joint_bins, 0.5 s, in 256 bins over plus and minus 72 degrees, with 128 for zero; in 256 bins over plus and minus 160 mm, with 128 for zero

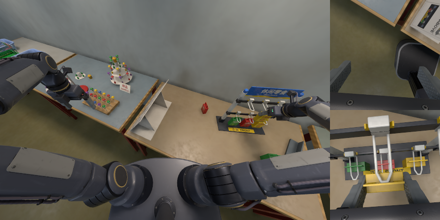R joints 79 26 37 83 -15 42 -40, 412 -616 269, 42 -5 -90, -10 -99 0, 55. L joints 18 3 -2 93 -19 78 -17, 371 410 402, 0 0 -100, 0 -100 0, 110. Torso joints 566. Base. Head 0 54. Camera 45 -1 830, 58 0 -81, 0 -100 0

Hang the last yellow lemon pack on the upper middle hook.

120 135 127 119 120 131 136 122 128 128 128 128 128 128 128 255 128 128 128 128 128 128
